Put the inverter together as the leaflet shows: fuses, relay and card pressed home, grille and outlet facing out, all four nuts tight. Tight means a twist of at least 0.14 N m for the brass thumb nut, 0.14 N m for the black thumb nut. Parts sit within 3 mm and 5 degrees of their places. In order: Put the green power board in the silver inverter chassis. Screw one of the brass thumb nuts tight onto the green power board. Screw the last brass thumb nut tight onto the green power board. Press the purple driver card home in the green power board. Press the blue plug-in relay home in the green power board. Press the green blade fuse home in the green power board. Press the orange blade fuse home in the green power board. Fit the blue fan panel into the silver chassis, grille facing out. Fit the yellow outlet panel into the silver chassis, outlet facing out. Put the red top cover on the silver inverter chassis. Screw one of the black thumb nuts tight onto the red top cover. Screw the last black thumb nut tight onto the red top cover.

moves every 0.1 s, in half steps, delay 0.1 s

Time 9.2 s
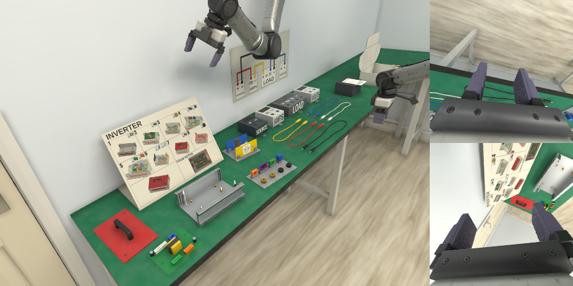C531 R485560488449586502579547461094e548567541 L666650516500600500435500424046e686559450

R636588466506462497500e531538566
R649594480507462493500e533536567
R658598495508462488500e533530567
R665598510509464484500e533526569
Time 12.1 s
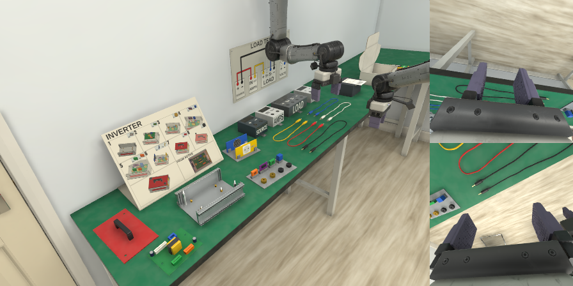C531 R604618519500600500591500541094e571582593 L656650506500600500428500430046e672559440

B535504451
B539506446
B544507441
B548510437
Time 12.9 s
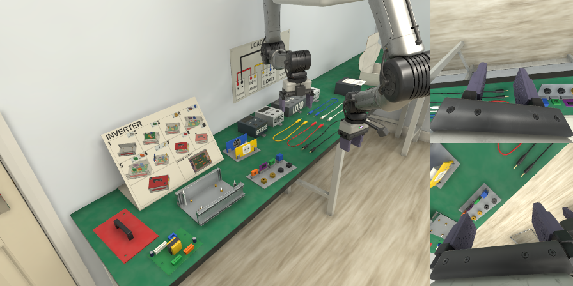C531 R566618497500600500600500506094e562582580 L611650467500600500408500460046e605559402

B561531421
B561536419
B561541418
B559545417
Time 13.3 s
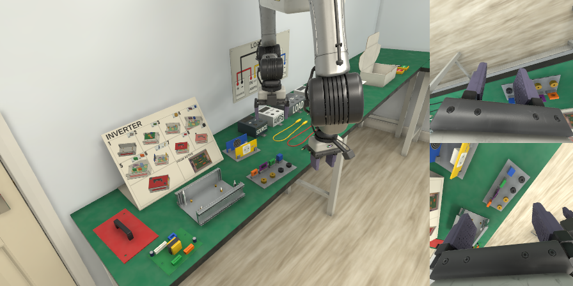C531 R539618482500600500598500482094e555582564 L575650441500600500401500483046e555559381

B556548417
B553552417
B548554418
B544556419
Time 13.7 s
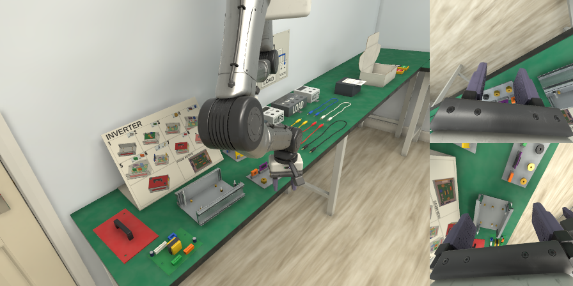C531 R512618466500600500591500458094e547582543 L537650418500600500400500508046e502559365

B539556421
B533556424
B528554427
B524552430
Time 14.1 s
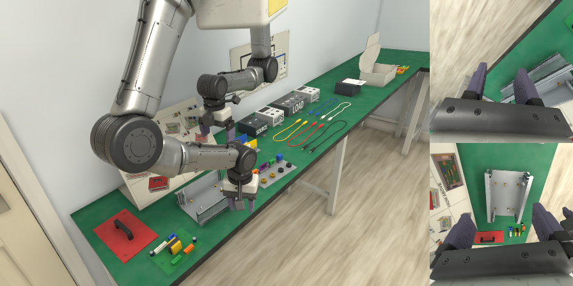C531 R489618453500600500578500438094e541582519 L502650400500600500405500531046e454559357

B520549433
B515546437
B511542442
B509538448
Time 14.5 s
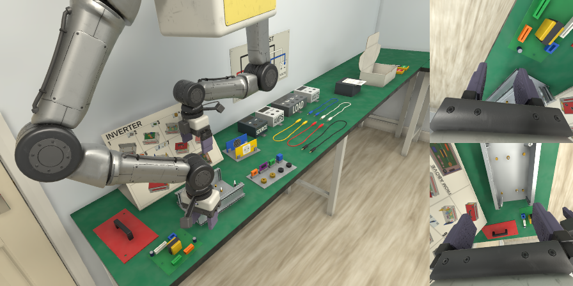C531 R473618443500600500565500424094e535582498 L475650389500600500413500550046e418559357

B506533453
B504529458
B503525464
B502520470
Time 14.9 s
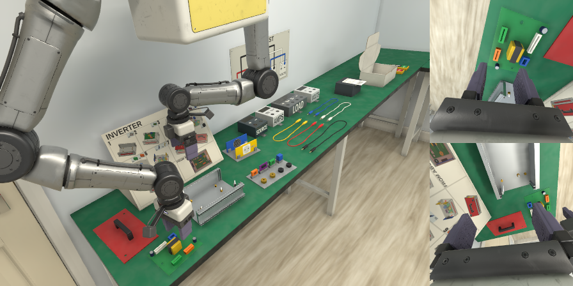C531 R463618438500600500554500416094e532582482 L458650384500600500421500561046e396559360

B501515476
B500511483
B500507490
hold
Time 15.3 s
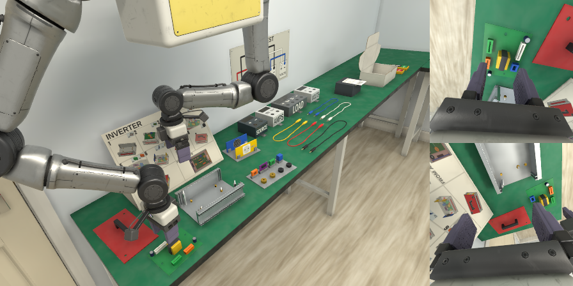C531 R459618435500600500548500412094e530582475 L451650382500600500425500566046e385559363

hold
hold
hold
hold
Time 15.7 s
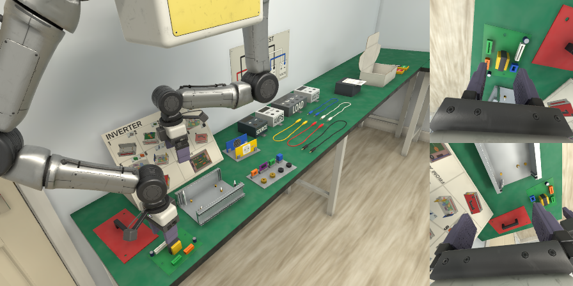C531 R459618435500600500548500412094e530582474 L450650382500600500425500566046e384559363

R528498507 L507510513500502500500
R558498516 L513524524500504500500
R588498524 L517542527
R599498526500502500500 L511558516500502500500
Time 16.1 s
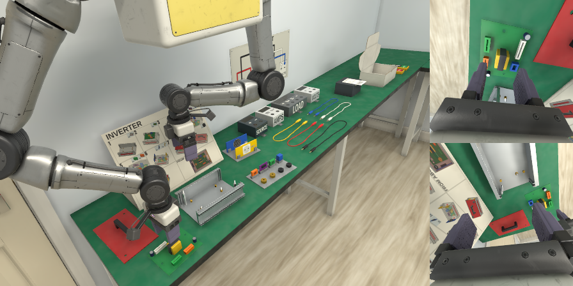C531 R467617438500600500548500412094e536581476 L452653385500600500426500568046e386561365

R602498526 L505562507
R605498527 L503558504
R605498529 L500546502e520518521
R605498527 L500534500500500500460
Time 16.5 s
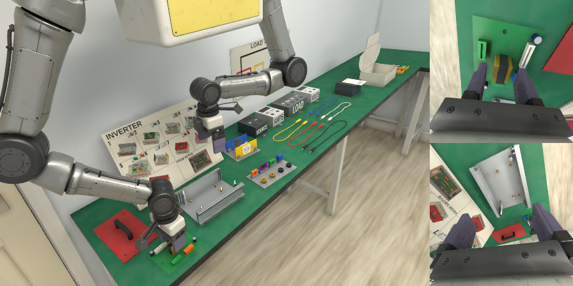C531 R489617444500600500547500412094e557575485 L453666387500600500427500568046e392567370

R603498528500502500500 L498520502500502500460
R603500528 L500510500500500500460
R605500527 L500502500500500500500
R605502527 L500500500500500500463
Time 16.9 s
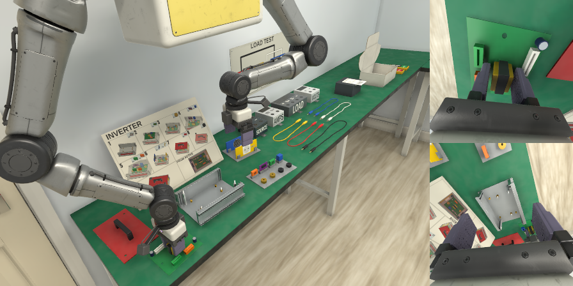C531 R512616450500600500546500411094e576563495 L453670387500600500427500568032e394569372

R600504526500502500500e559424554
R592506525
R571506519
R547508512
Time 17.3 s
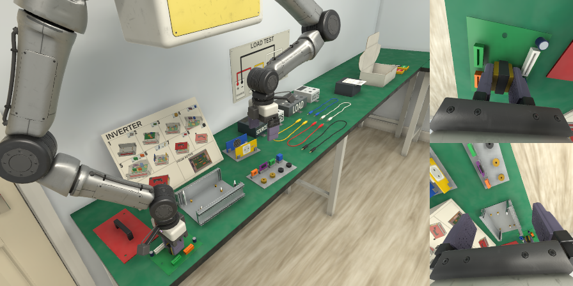C531 R532617456500600500546500411094e589546506 L453670387500600500427500568028e394569372

R521508506
hold
R500500500
hold
L500496500
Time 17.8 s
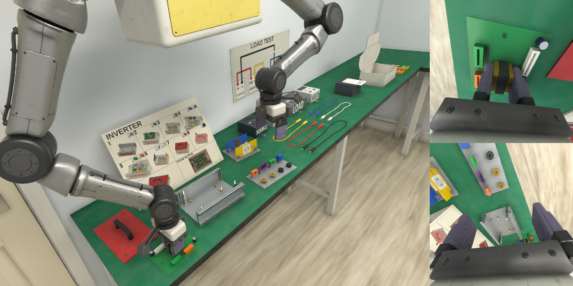C531 R537618457500600500546500411094e592542509 L453670387500600500427500568028e394569372

L502474502500504500500
L505448505500512500500
L512428520500538500500
R500500500 L519420537500566500500
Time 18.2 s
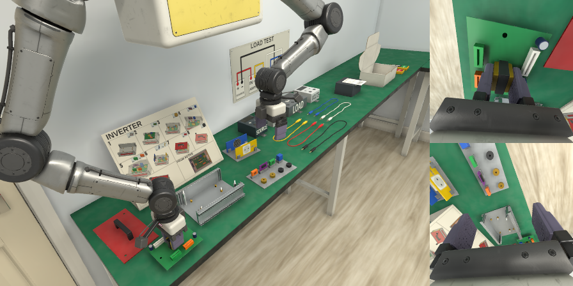C531 R537618457500600500546500411094e592542509 L454663388500600500432500573028e392567371

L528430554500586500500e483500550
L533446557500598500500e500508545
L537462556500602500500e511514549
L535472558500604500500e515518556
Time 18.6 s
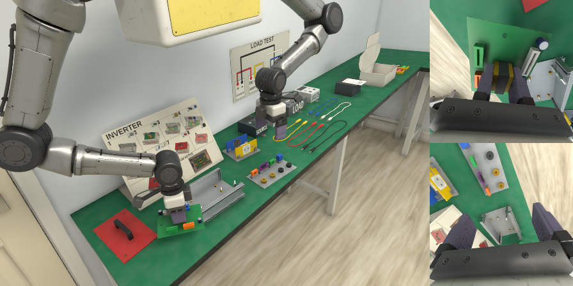C531 R537618457500600500546500411094e592541509 L460649399500600500492500600028e388567380

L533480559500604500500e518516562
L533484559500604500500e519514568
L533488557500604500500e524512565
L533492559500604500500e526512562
